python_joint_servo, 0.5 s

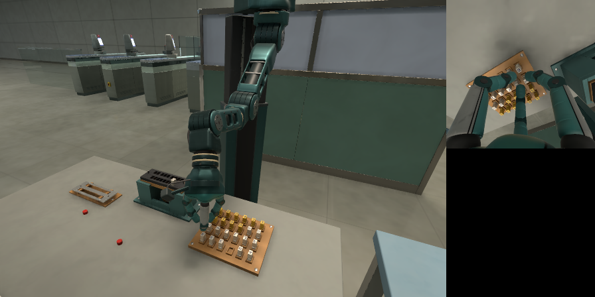R joints 44 46 55 17 -67 147, 524 -395 81, -5 -4 -100, -97 24 4, 19, tips 0 -17 153, 15 9 153, -16 9 153. Torso joints 723. Base. Camera 938 -493 486, -85 30 -43, 33 94 2
arm.servo_j([0.760, 0.809, 0.959, 0.295, -1.177, 2.574])
arm.gripper.move(0.019)
arm.move_thumb(0.000, -0.017, 0.153)
arm.move_index(0.015, 0.009, 0.153)
arm.move_middle(-0.016, 0.009, 0.153)
torso.move(0.723)
base.move(0.000, 0.000, 0.000)

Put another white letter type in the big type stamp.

arm.servo_j([0.752, 0.816, 0.907, 0.296, -1.124, 2.566])
